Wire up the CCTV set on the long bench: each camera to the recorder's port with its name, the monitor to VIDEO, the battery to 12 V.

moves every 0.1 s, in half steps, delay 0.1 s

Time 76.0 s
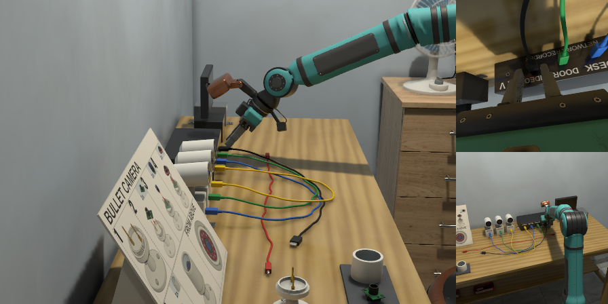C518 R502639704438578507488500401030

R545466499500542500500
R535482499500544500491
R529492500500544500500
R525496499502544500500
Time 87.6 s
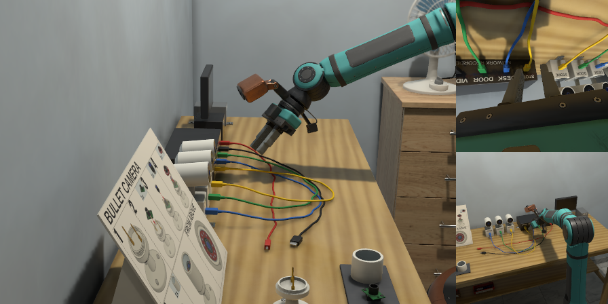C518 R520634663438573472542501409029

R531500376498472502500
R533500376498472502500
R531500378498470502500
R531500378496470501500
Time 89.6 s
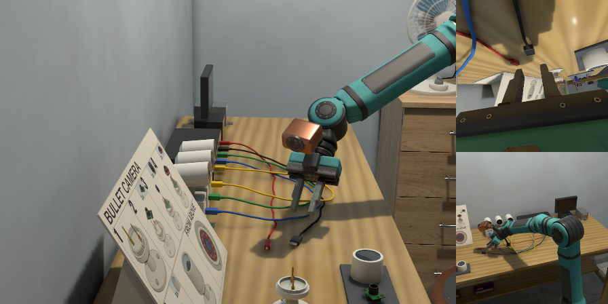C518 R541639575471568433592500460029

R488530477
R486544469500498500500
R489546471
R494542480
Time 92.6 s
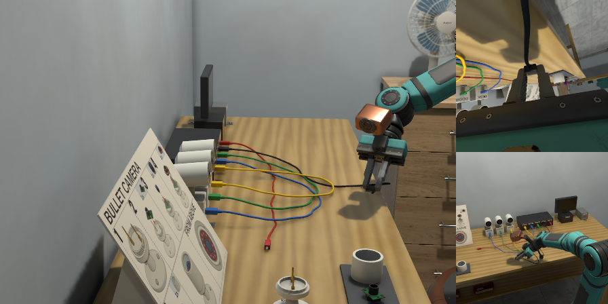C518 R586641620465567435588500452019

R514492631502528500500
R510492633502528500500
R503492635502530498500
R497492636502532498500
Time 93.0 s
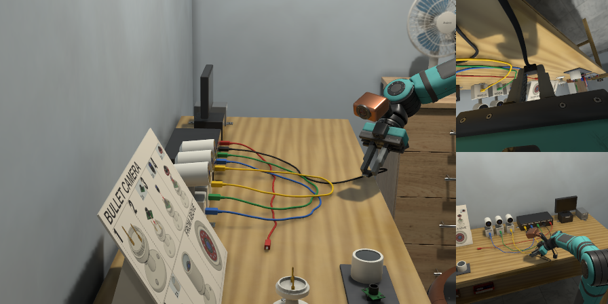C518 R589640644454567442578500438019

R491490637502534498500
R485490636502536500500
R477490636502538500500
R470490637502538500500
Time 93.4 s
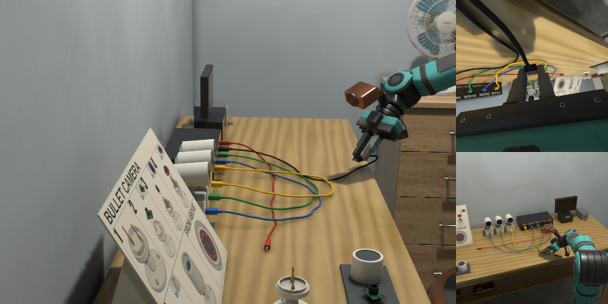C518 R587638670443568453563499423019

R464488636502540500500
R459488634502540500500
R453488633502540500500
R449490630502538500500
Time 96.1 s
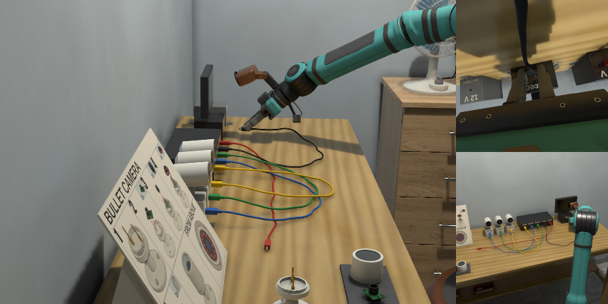C518 R514644757427568504495500400019

R451498512
R453498511
R462494507
R469496502
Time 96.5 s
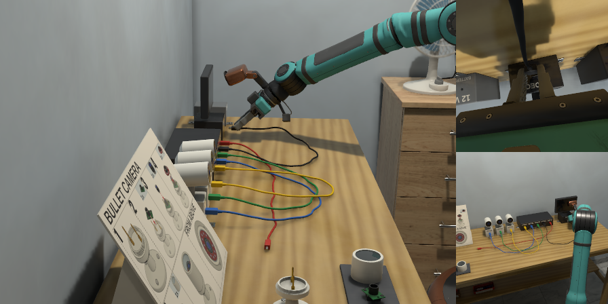C518 R506644759427568503495500400019

R476498499
R480498500
R482500500
R480500500
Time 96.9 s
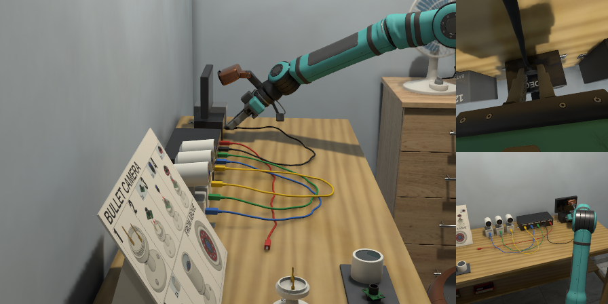C518 R501644760427569503495500400019

hold
hold
R490500498
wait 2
R496498499
R502496498502500502511
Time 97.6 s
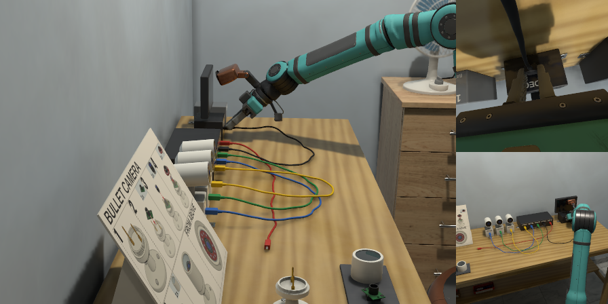C518 R500644760427569503495500400019

hold
hold
R505496497500500500500
hold
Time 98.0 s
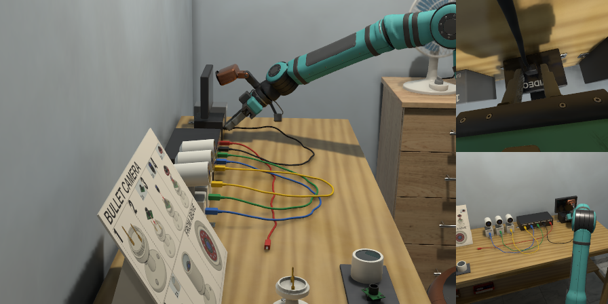C518 R500644760427568504495500400030

R502498498
hold
hold
R520474494
R538448485500498500500
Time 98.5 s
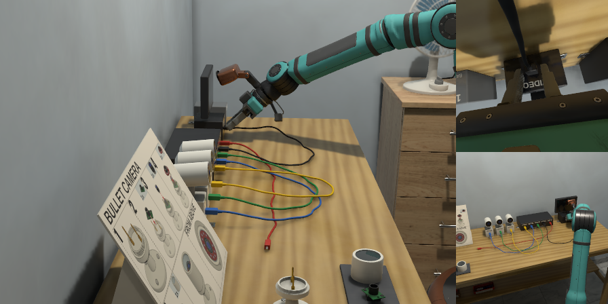C518 R500644760427568504495500400030

R555424462500492500500
R557418438500486500500
R552422413500480498500
R545430397500478498491
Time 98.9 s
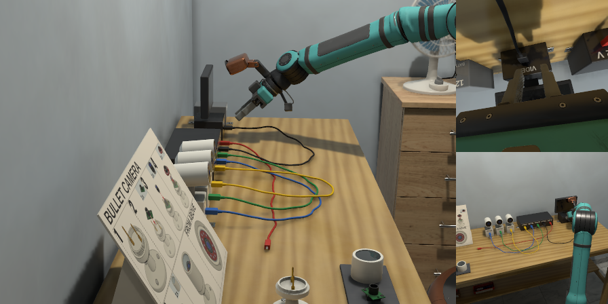C518 R509633754427568501499500400030

R537438387500476498500
R532442382500474498500
R530446380498472498500
R529450377498472498500
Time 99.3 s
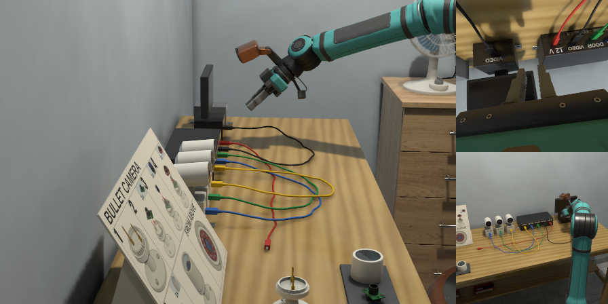C518 R516621734428569490514501401021

R527458377498472500500
R524466372500470500500
R520476369500470498500
R517482367500470498500
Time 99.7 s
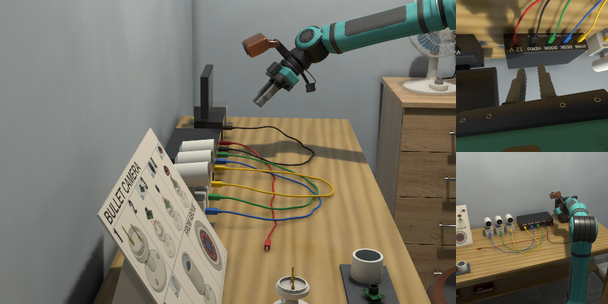C518 R521613711432570478532500405021

R515490366498470498500
R513496366498468498500
R511500365500468498500
R509500365500468500500
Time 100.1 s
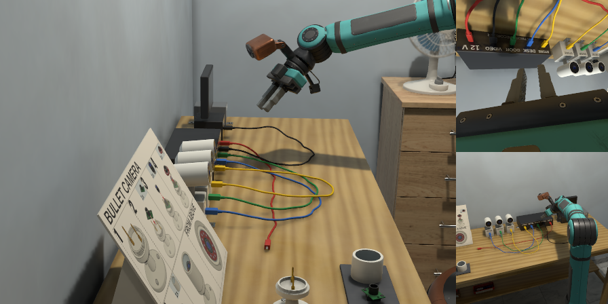C518 R524611686439571465549500413021

R511500365500468500500
R511500365498468498500
R511500365498468498500
R511500367498470498500
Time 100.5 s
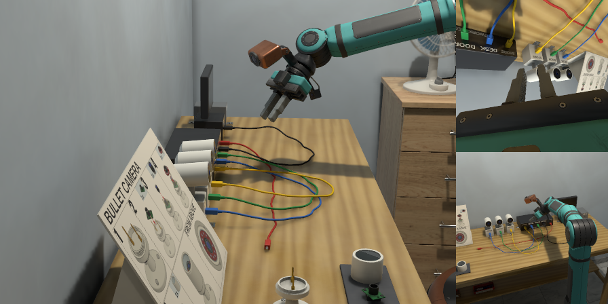C518 R526612661447572454566501425021

R511500367500470500500
R511502367500468500500
R509508367500468500500
R504516370500470498500
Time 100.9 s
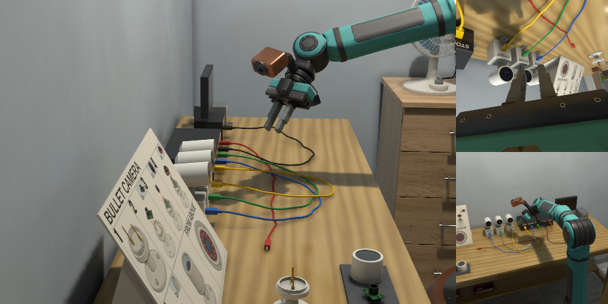C518 R528612636458572446579501439021

R501524372500470498500
R497534375500470498500
R492542378500470500500
R489550382498472500500
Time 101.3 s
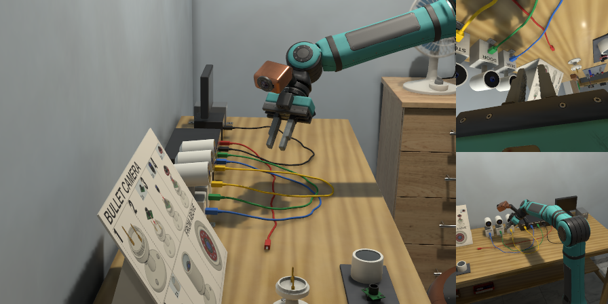C518 R528617612470574439590500456021

R487554383498472500500
R487558385500474500500
R486558387500474500500
R487558391500476500500
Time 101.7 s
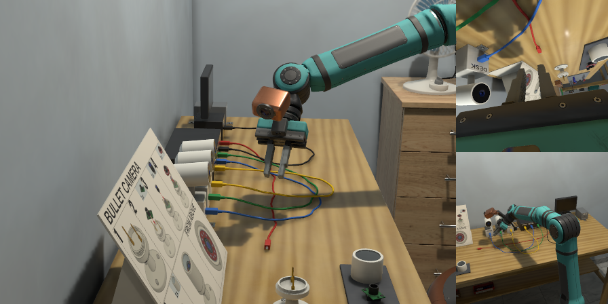C518 R526627590481574435596500472021

R490554410500482500500
R492546431500488500500
R497526463498494500500
hold
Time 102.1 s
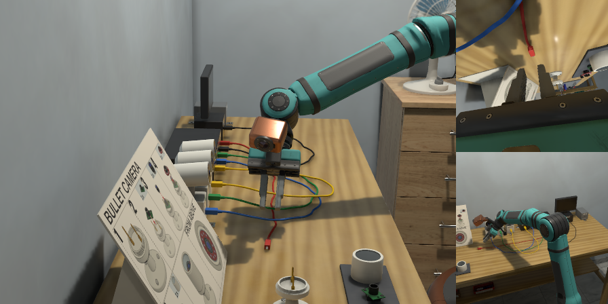C518 R523638572490574434599500485021

hold
hold
R502498500
R500500498
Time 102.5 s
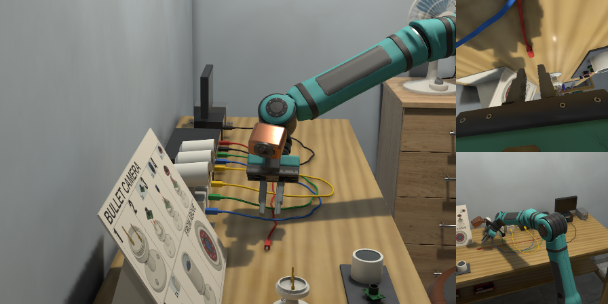C518 R523639570491574433599500486021

R501514486
R499530475
R499542467
R498546469
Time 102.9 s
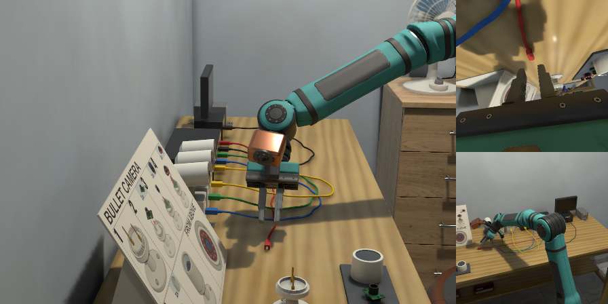C518 R523643567491574433599500486021

R498542477
R500536488500502500500
R501520496
hold
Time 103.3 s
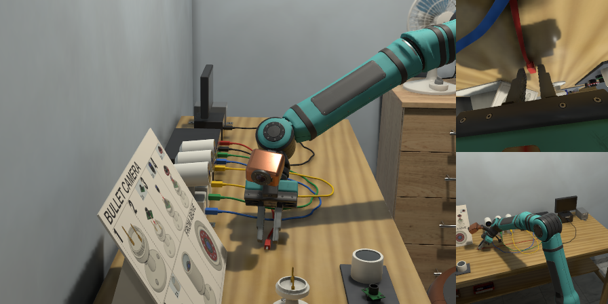C518 R522651563490574433599500485021

hold
R502498500500500500479
hold
hold
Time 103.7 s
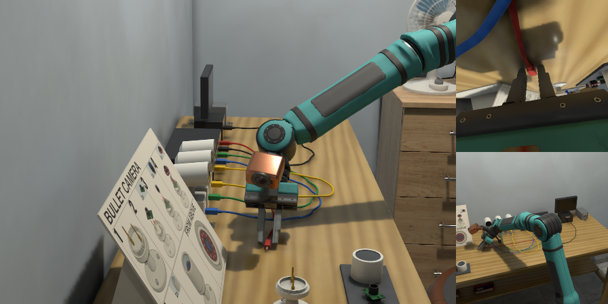C518 R522652563490574433599500485011

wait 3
R522478515500498500500
R545462530500496500500
R581460535500494502500
R608476530502492500500
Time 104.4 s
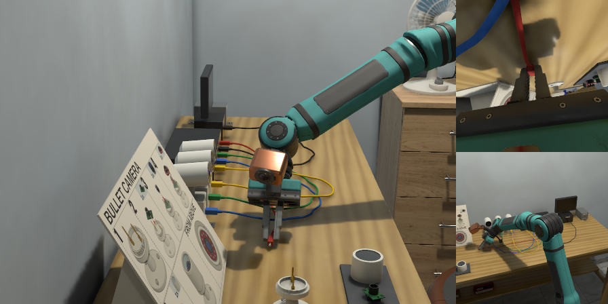C518 R525649565491574433599499486011

R626490523502492500500
R630494524500492498500
R628496532500494500500
R625496540500496498500
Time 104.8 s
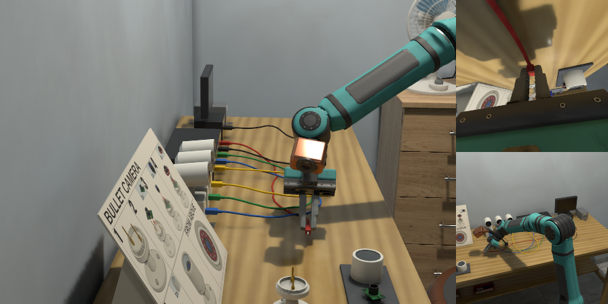C518 R547646570493574433600500491011

R621496547
R618496554
R614496562500502500500
R610494569500504500500
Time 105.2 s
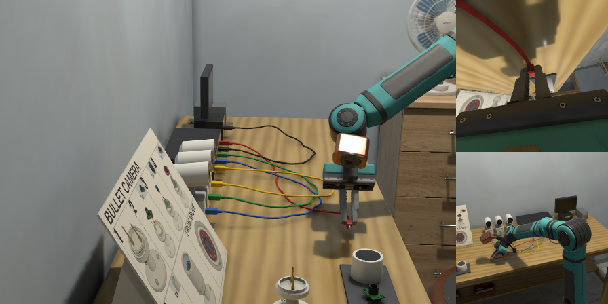C518 R570646579495574433600500492011

R603496578500508500500
R595496587502510498500
R583496596502512498500
R573496605502514500500
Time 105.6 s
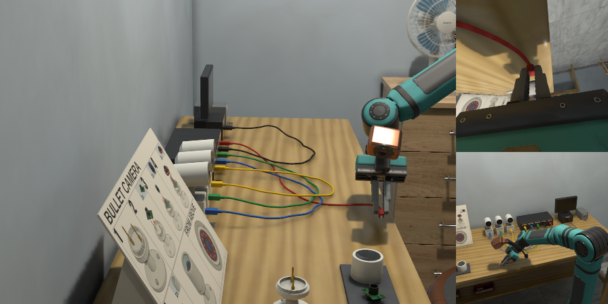C518 R589646593491574433599500488011

R561496612500518500500
R551496619502520500500
R539496622502522498500
R530496624502522498500
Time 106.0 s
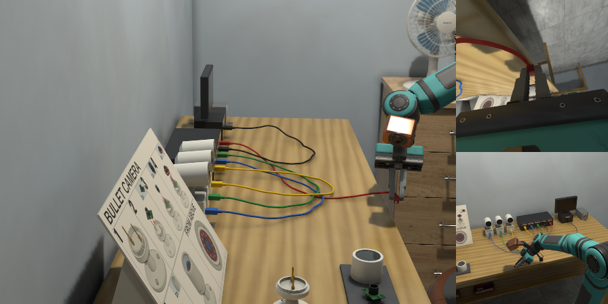C518 R601645614484573434597500477011

R523498627502522498500
R521498629502522500500
R519498630502524500500
R517496630502524498500
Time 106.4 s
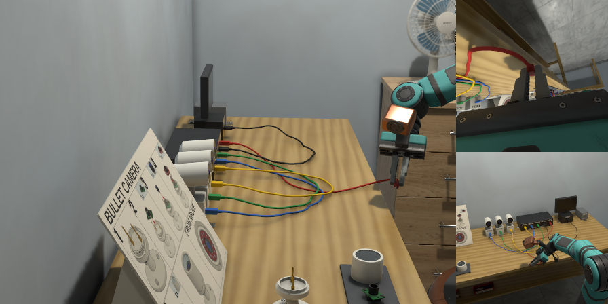C518 R606645637475573437593500464011

R512496631502526498500
R510496633502526498500
R508496632502526498500
R506496634504526499500
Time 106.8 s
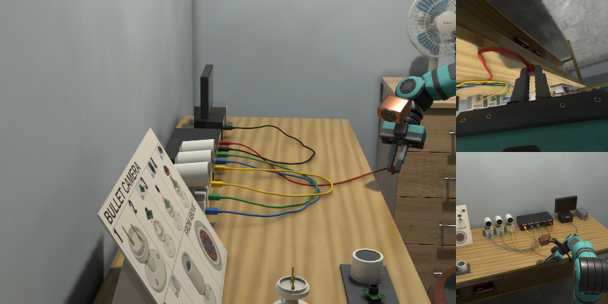C518 R609644661466573441586499449011

R504496633502526500500
R501496635502526500500
R499494635502528500500
R499496636502528498500
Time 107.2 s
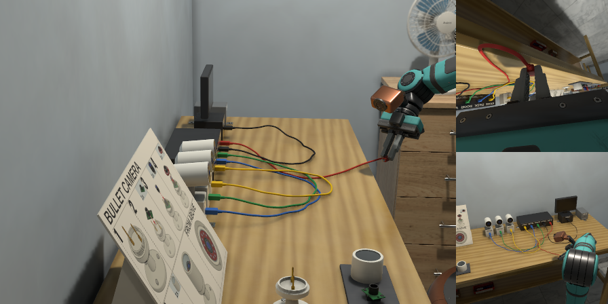C518 R610644686456573448577500436011

R499496636502528498500
R495496636502528498500
R491494635502530500500
R485494636502530500500
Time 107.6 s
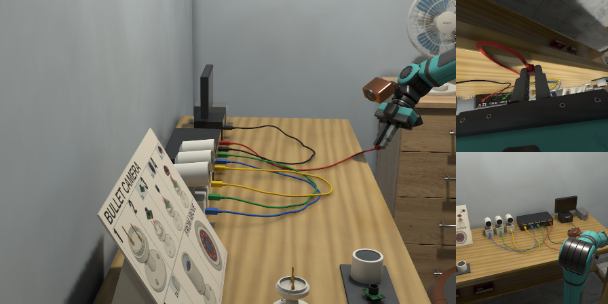C518 R610644711448574457564499423011

R479494636502530500500
R471494635502530500500
R463492631502530500500
R457492630502528500500
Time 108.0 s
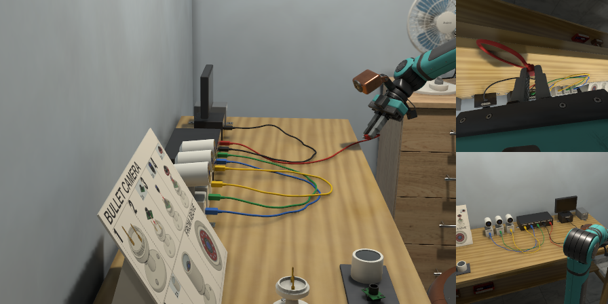C518 R606643736441574467548500412011

R449492629502528500500
R442492625502530500500
R435490619502530500500
R431490617502528500500
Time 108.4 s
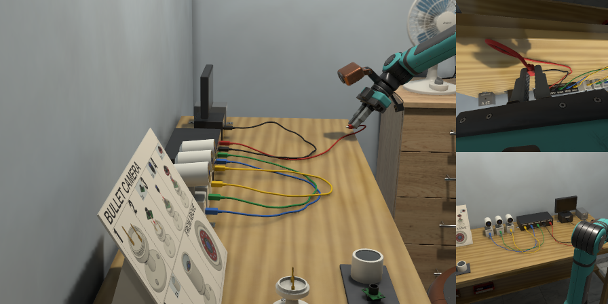C518 R598642759437574478532499405011

R422490611502526500500
R413492605502526500500
R402492592502524502500
R394494581502522502500
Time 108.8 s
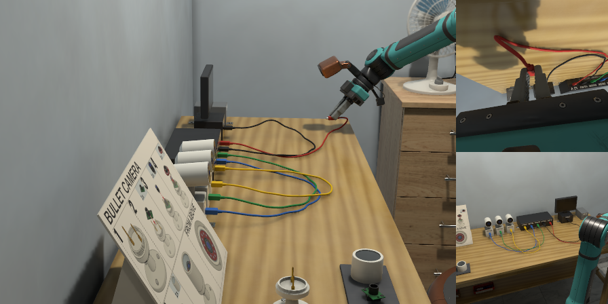C518 R584641780434575489515499401011

R385496566502518502500
R377496553502516500500
R372498535502512502500
R369498524502510502500
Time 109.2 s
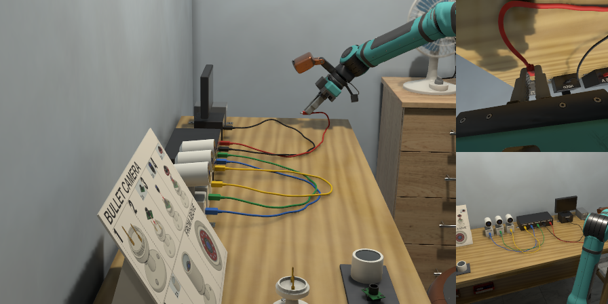C518 R564640793434575498503499400011

R368498516502508502500
R367500512502506502500
R367506510500506502500
R372510509
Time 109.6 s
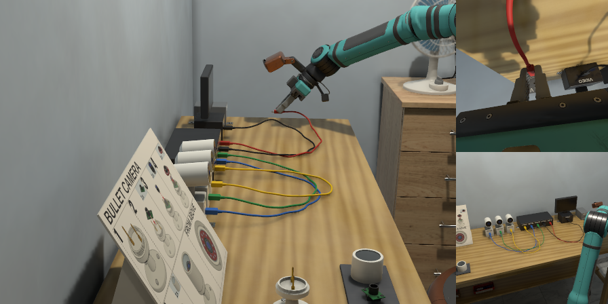C518 R540641797433575502498500400011

R391516506
R418518504502502502500
R453512501
hold
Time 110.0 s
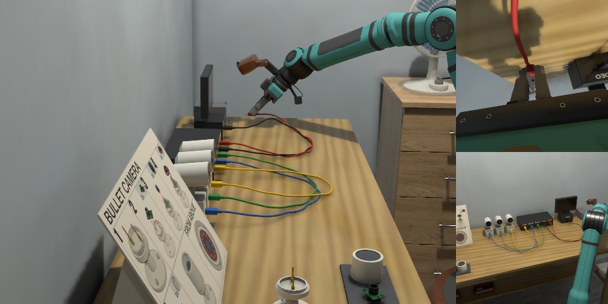C518 R519644799433574503495499400011

hold
hold
hold
hold
hold
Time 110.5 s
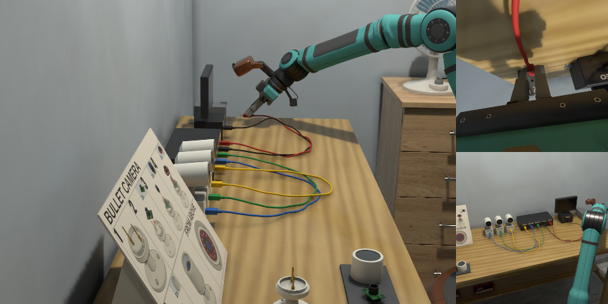C518 R516645799433574503495500400011

hold
R498496498
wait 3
R485498505
R467496514
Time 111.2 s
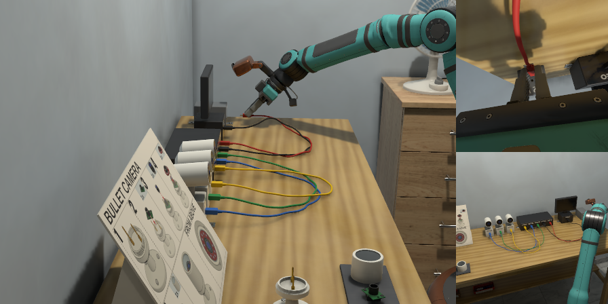C518 R516645799433574503495500400011

R454498517
R454496513
R462494505502500500500
R471494500
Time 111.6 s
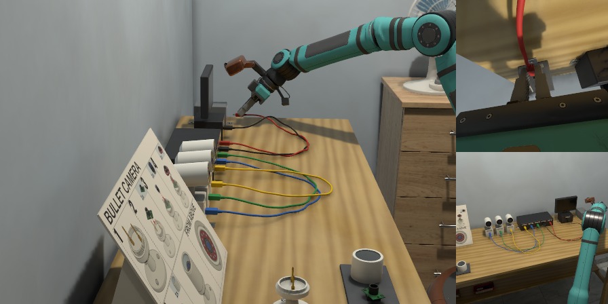C518 R509645802433574503495499400011

R478494498
R480498500
R480500500
R480500498
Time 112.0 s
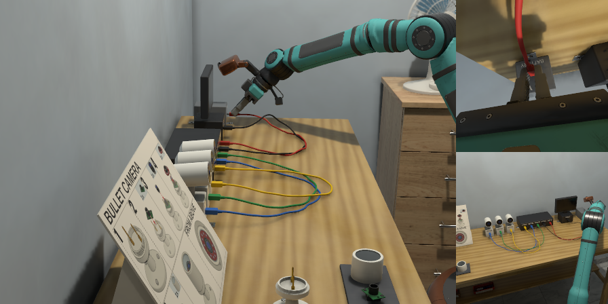C518 R504645802433574504495500400011

R484500499
hold
hold
hold
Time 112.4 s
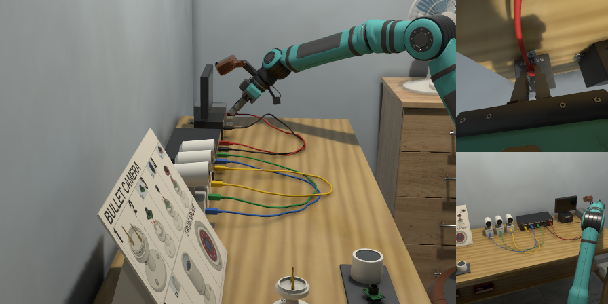C518 R503645802434575503495500400011

R498498498
R505498497500500502511
hold
R505496497
hold
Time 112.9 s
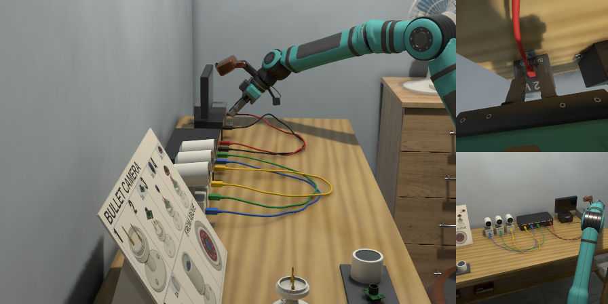C518 R502645802433574503495500400022

hold
hold
hold
R521474498
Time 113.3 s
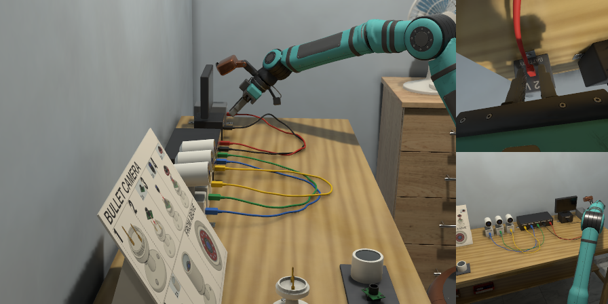C518 R503645802433574503495500400022

R542450496
R568424495
R581416492500500498540
R591414492500500498540
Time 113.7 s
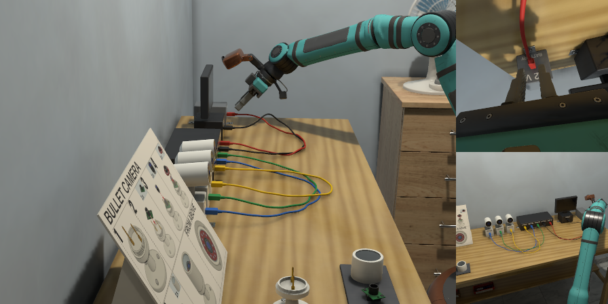C518 R509638802433574503495500400022

R595416493500500500540
R599420494500500500521
R597424493
R585434495
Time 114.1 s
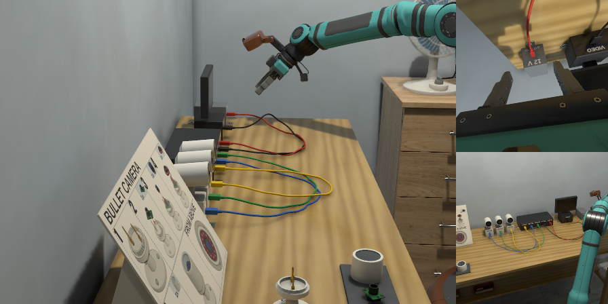C518 R527622801433574503495500400071

R564448495
R538470495
hold
hold
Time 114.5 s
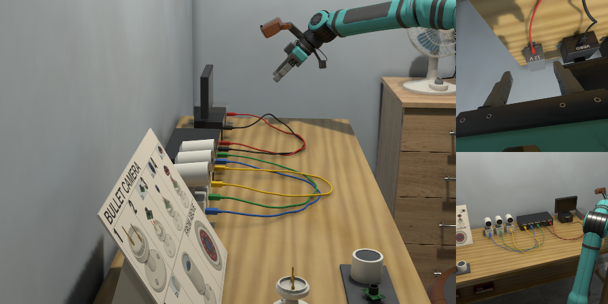C518 R540612800433574503495500400071

hold
hold
hold
hold
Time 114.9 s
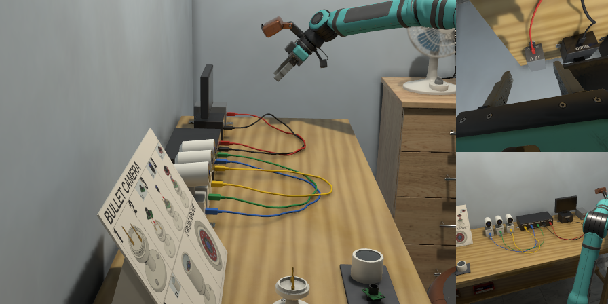C518 R540612800433574503495500400071

hold
hold
hold
hold
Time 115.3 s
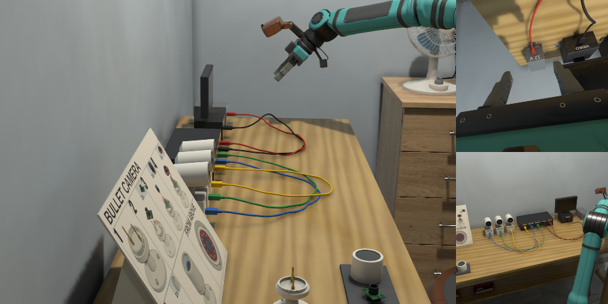C518 R540612800433574503495500400071

hold
hold
hold
hold
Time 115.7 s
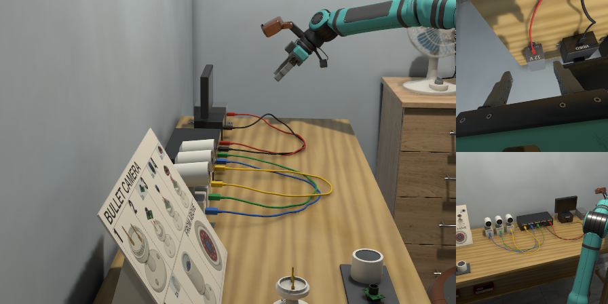C518 R540612800433574503495500400071

done
